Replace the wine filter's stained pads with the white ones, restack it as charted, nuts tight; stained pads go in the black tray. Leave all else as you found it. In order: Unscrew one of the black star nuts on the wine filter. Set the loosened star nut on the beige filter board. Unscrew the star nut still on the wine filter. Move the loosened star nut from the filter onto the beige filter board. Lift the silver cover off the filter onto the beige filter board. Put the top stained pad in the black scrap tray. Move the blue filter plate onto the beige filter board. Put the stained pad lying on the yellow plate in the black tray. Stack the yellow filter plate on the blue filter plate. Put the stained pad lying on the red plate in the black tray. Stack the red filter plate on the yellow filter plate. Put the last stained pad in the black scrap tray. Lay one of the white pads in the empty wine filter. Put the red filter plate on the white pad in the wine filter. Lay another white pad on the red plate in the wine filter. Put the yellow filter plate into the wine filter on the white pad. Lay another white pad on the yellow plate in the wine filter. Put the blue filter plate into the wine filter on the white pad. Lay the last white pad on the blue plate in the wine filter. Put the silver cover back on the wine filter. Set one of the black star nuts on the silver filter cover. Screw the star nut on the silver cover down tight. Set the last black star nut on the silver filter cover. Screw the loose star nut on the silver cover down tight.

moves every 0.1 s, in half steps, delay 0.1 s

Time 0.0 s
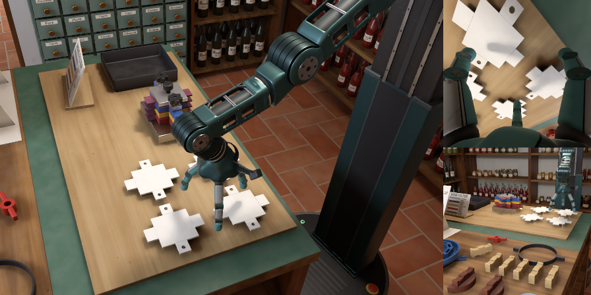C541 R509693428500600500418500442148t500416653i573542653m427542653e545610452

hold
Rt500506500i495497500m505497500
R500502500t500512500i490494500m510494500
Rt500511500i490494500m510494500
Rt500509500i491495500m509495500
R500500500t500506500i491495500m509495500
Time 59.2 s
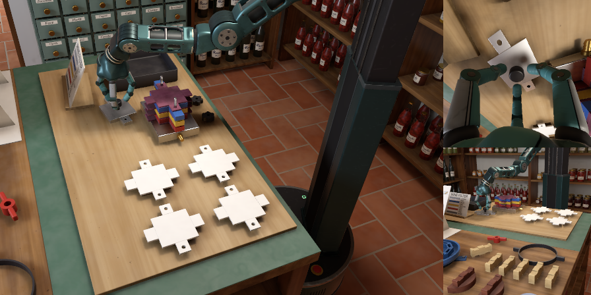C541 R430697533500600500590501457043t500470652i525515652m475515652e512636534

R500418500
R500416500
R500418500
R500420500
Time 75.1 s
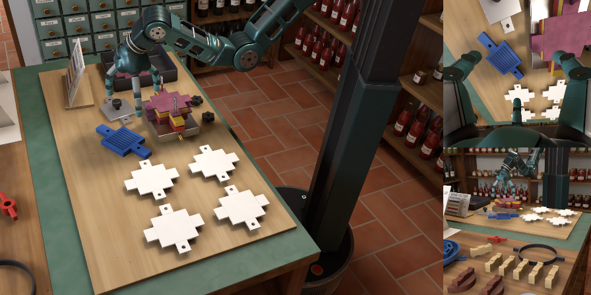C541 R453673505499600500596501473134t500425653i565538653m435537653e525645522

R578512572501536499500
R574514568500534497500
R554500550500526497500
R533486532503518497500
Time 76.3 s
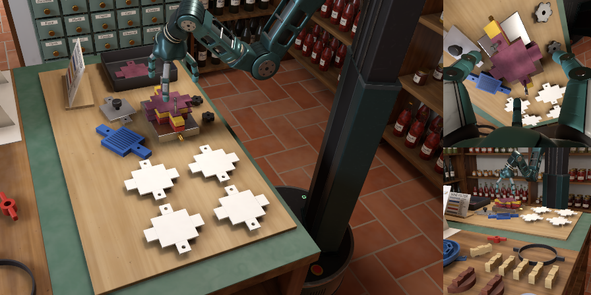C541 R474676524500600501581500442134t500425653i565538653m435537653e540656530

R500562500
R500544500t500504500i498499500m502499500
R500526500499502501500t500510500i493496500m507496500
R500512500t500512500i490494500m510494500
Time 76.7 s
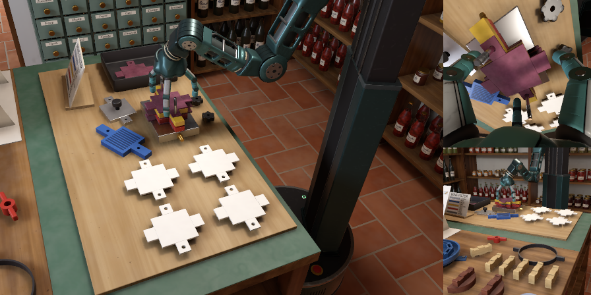C541 R474689524501600501582500442133t500426653i565537653m436537653e545659532

Rt500509500i490494500m510494500
Rt500505500i501501500m510494500
Rt500504500m502499500
Rt500506500m498501500
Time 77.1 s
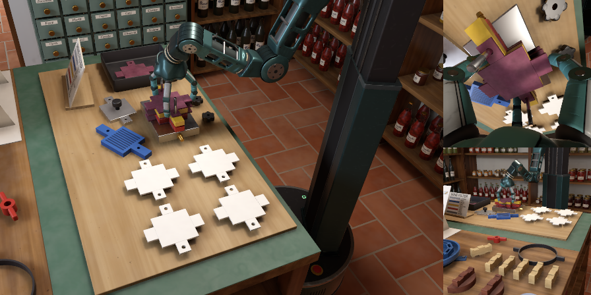C541 R474690524500600500581500441113t500436653i559534652m446531653e546659532

Rt500507500
Rt500499500i494496501m506496500
Rt500502501i488493501m513492500
Rt500506500i484491501m516490499
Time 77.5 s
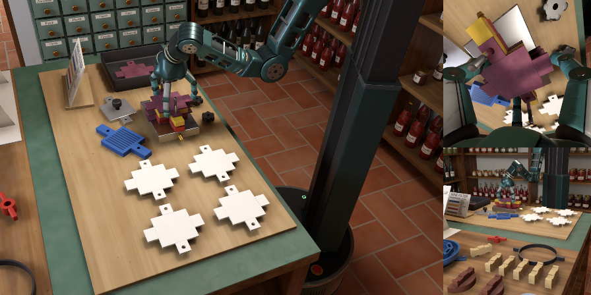C541 R474690524500600500581500441111t500440653i560535653m446531653e546659532

Ri486492501m513492500
R501498501t500507500
R501486501
R500470500i487491501
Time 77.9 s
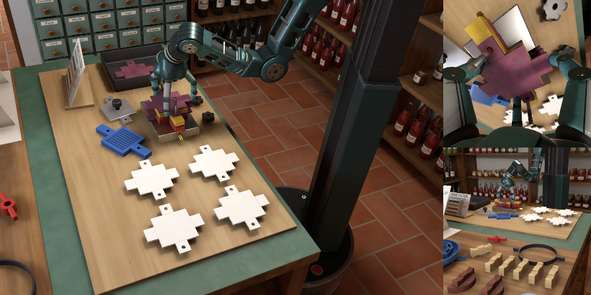C541 R474690524500600500581500441108t500440653i558534653m449530653e546659532

R500452500i487491501
R500442500i487491501m512492500
R500438500i487491501m511492500
R499442504i487491501m511492500
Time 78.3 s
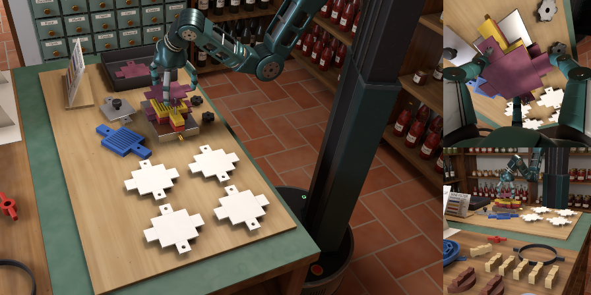C541 R474679524500600500581500441108t500440653i558534653m449530653e542657531

R487450524i487490501m511492500
R474460550i488490501m511492500
R461478574i488490501m511492500
R450492593i488490501m511492500
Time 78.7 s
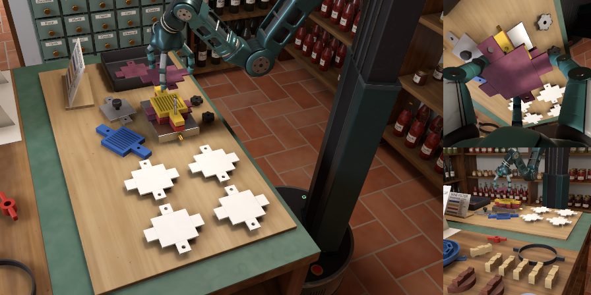C541 R470669532500600500581500441108t500440653i558534653m449530653e535654532

R447504601i488489501m511491500
R447510601i488489501m511491500
R449514597i488489501m511491500
R449518597i488489501m511491500
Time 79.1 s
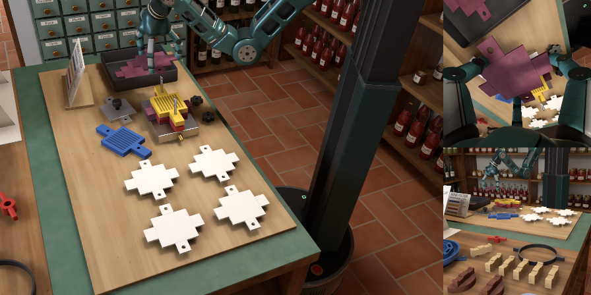C541 R459671553501600500581499441108t500440653i558534653m449530653e528651541

R450524595i488489501m511491500
R447528595i488488501m511491500
R449532594i489488501m511491500
R450538593i489488501m510491500
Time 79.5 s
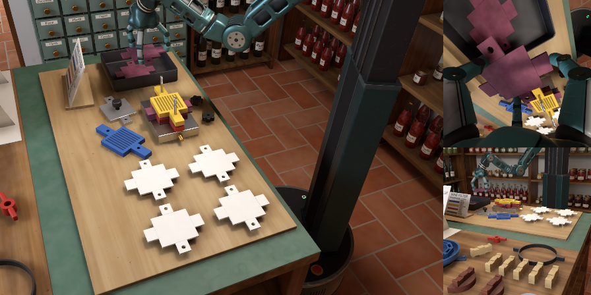C541 R448676574501600500581499441108t500440653i558534653m449530653e522645551

R453548587i489488501m510491500
R458556577t500507500i489488501m510491500
R469556555i489488501m510491500
R483550531i489488501m510491500
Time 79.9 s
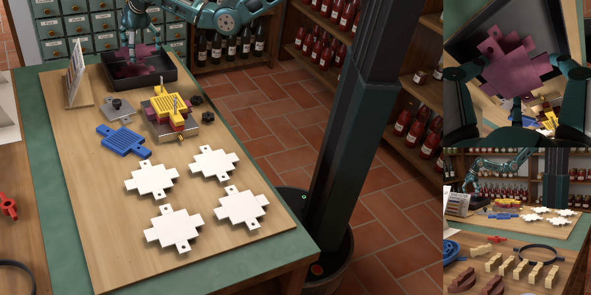C541 R439687592501600500581499441108t500440653i558534653m449530653e516637561

R491530511i489488501m510491500
Ri489488501m510491500
Ri489488501m510491500
Ri489488501m509491500
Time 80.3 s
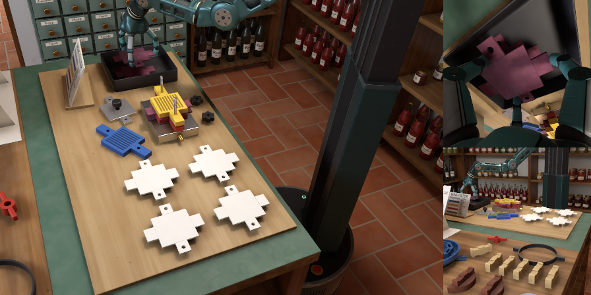C541 R437692595500600500581500441108t500440653i558534653m449530653e514635563

R500504500i489487501m509491500
R500516497t500508500i489487501m509491500
R500532497500502500500i489487501m509491500
R500546497i489487501m509491500
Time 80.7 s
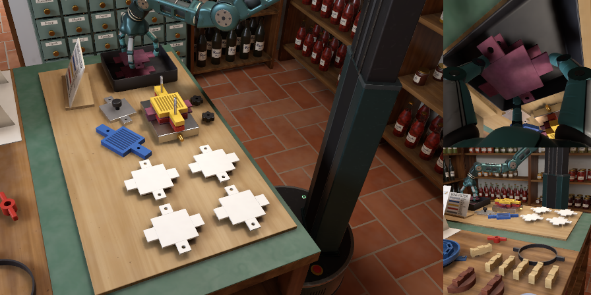C541 R437694594500600500581500441108t500440653i558534653m449530653e514635563

R499552499t500506500i492491501m507493500
R500544500t500502500i497497500m502498500
R500532500t500499500i501500500m499500500
R500518500t500498500i501501500m499501500
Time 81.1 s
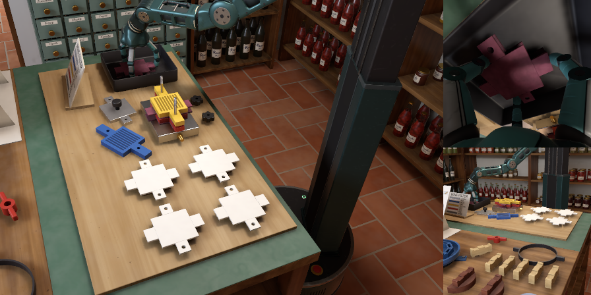C541 R437704594500600500581500441109t500440653i559534653m448530653e513633563

Rt500498500i501501500m499501500
Rt500497500i502501500m498501500
Rt500493500i505503500m493504500
Rt500493500m492505500
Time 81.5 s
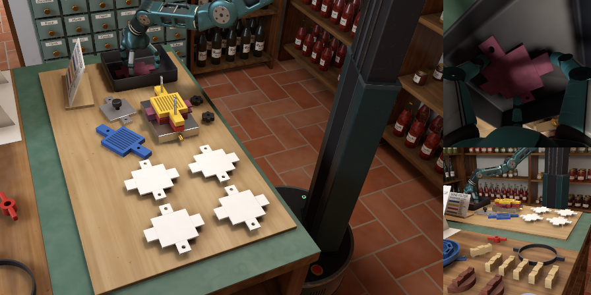C541 R437705594500600500581500441114t500437653i561535653m446531653e512633563

Rt500494500i502501500
R500496500t500498500i498499500m498501500
R501472499i497498500
R503444494i496498500
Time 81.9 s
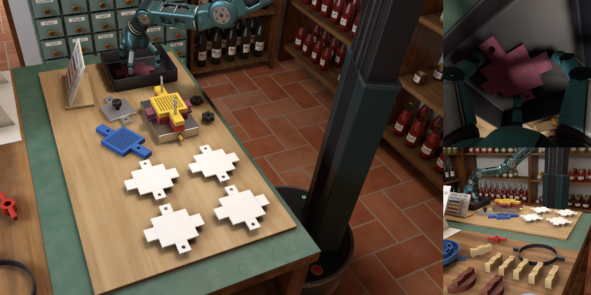C541 R437705594500600500581500441126t500431653i564537653m439535653e512633563

R513428473
R525424451
R537434431
R541446419
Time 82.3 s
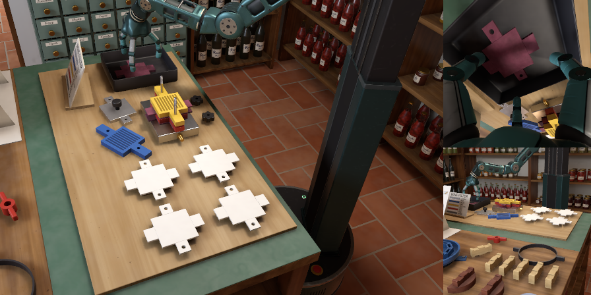C541 R440689587499600500580501441123t500431653i561535653m439535653e517639559

R543460412
R544468407500498497500
R545474406
R545478406
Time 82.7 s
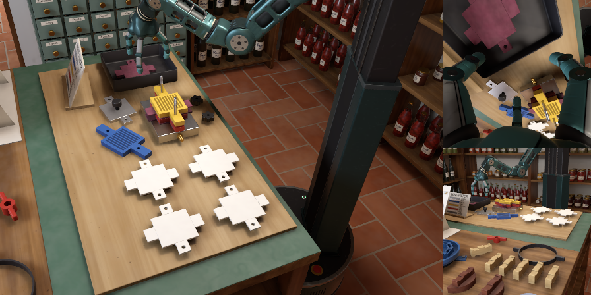C541 R450681568500600501581501441123t500431653i561535653m439535653e524647550

R545482406499500499500
R547484405
R545486406
R545486406
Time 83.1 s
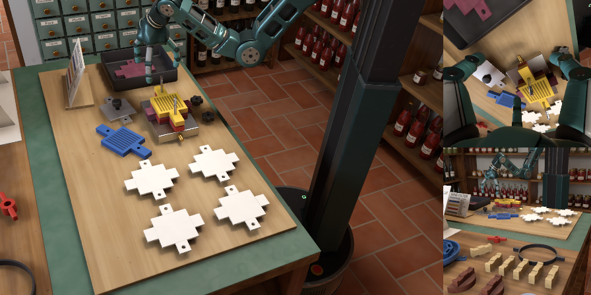C541 R460677548499600501581501441123t500431653i561535653m439535653e531652541

R545486406
R544484410
R535484427
R525484451
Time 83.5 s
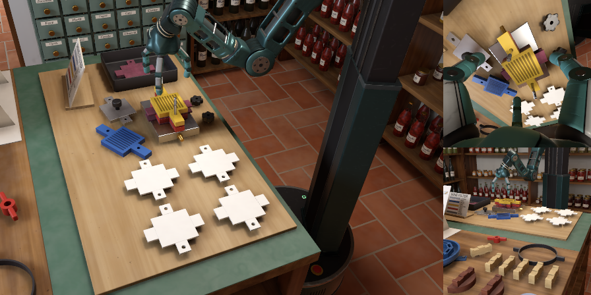C541 R469673528499600501581501441123t500431653i561535653m439535653e535654532

R510490476
R503496494
hold
hold
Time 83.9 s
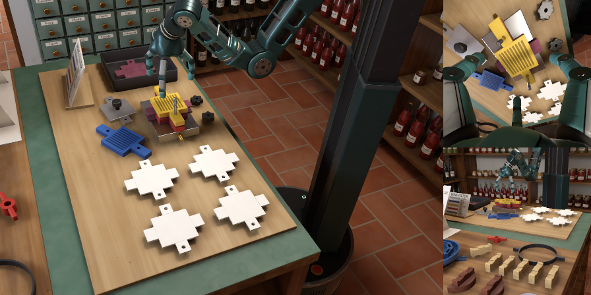C541 R472671523500600500581500441123t500431653i561535653m439535653e536654529

R500526500500498500500
R499552499
R500572500
R501576501t500501500i498499500m502499500
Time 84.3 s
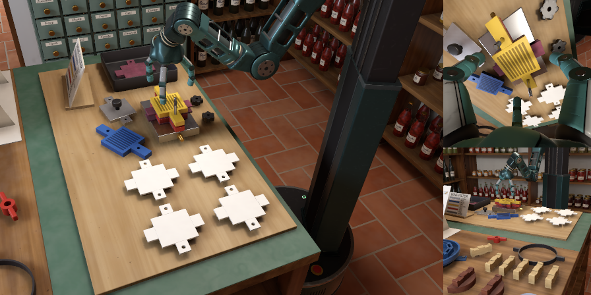C541 R472679523500600500582500442123t500431653i561535653m439535653e538655530

R501566501t500507500i493496500m506496500
R500548500t500510500i490494500m510494500
R500524500t500509500i490494500m510494500
R500506500t500506500i490494500m510494500
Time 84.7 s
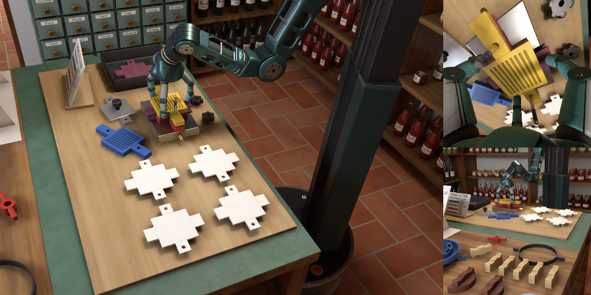C541 R472691523500600500582500442106t500438653i553531653m447531653e544658532

Rt500494500i495497500m500500499
R500500500t500500501i494496500m508496500
Rt500509500i487493499m516491499
Rt500516499i481489497m523487497
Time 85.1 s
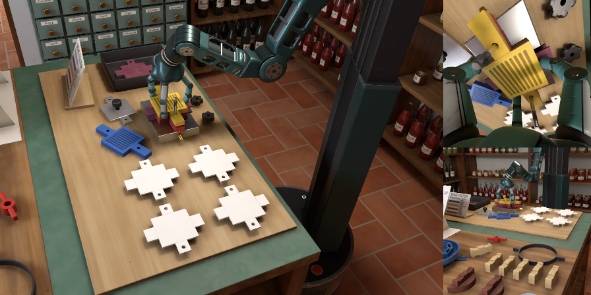C541 R472692523500600500582500442099t500438653i546526653m450529652e545658532

hold
hold
R499480501
R499460501m521488498
R499442501
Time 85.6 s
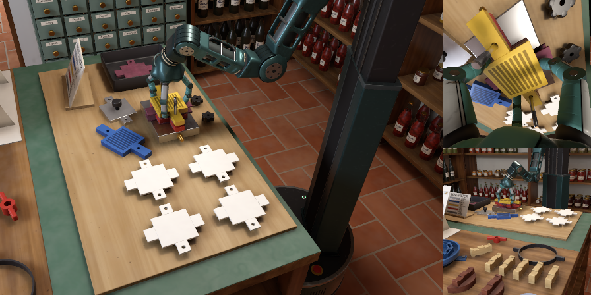C541 R472690523500600500582500442095t500440653i544525652m451528652e544658532

R500430500
R501424501
R497426500500498500500
R482438484500490500500
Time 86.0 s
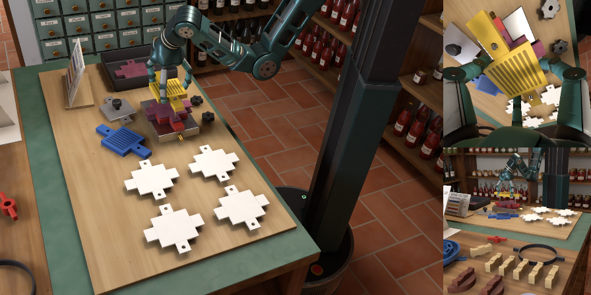C541 R472677523500600500581500442095t500440653i544525652m451528652e539656530

R462456467500482500500
R446488450501474499500
R435514438500466500500
R430534434500464500500
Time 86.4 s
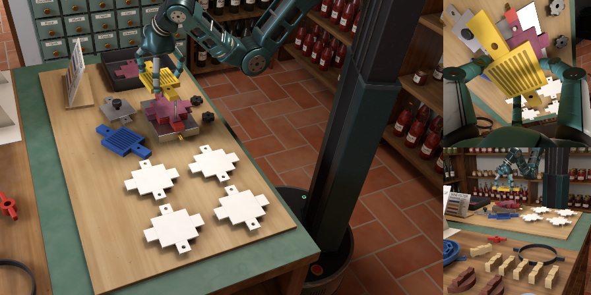C541 R465668517500600501588500452095t500440653i544525652m451528652e530650526

R432546435499466501500
R436558440499468501500
R442570445499470501500
R453582454499474501500
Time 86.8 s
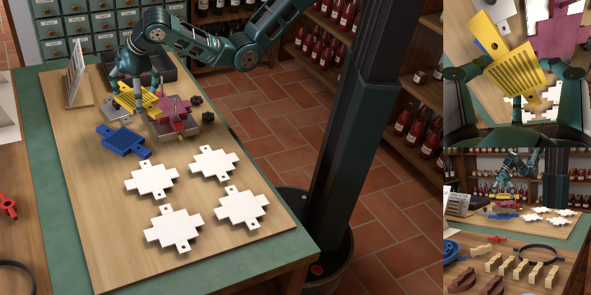C541 R450677503501600501597500476095t500440653i544525652m451528652e524644521

R462588464499480501500
R478578477497488503500
R490560490
R497534497
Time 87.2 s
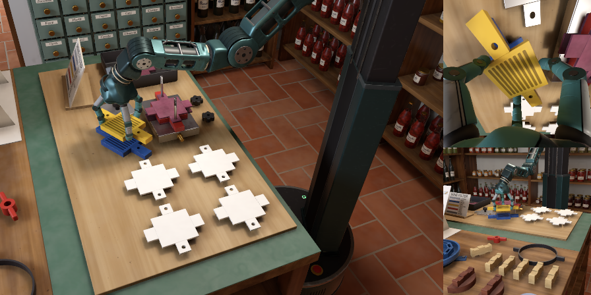C541 R442694496501600501600499491095t500440653i544525652m451528652e520640519

hold
hold
hold
R501514499500498500500t500510500i487494498m516491498
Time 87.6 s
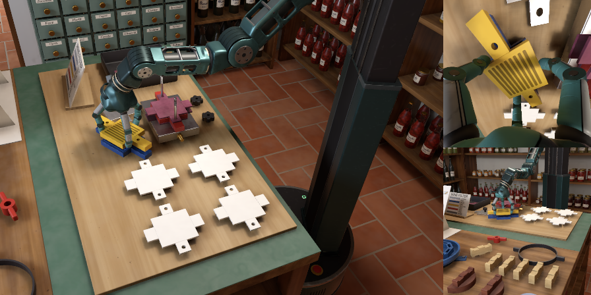C541 R441699495500600500600500491095t500440653i544525652m451528652e520640519

R503524497t500503500i496498500m506497500
R503518497t500499500i501500500m499500500
Rt500499500i501501500
Rt500498500i501501500m499501500
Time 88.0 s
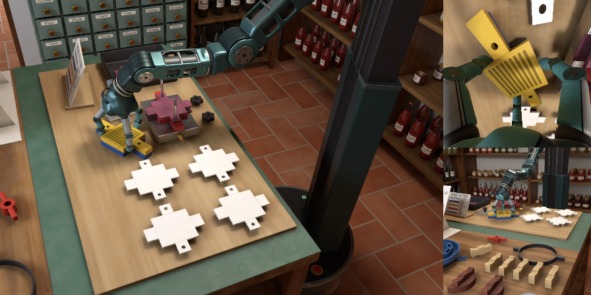C541 R442702495500600500600500492097t500439653i545526653m450529652e520640519

Rt500498500i502501500m498501500
Rt500495500i506504500m495503500
Rt500491500i514508500m491505500
Rt500494500m493504500
Rt500498500
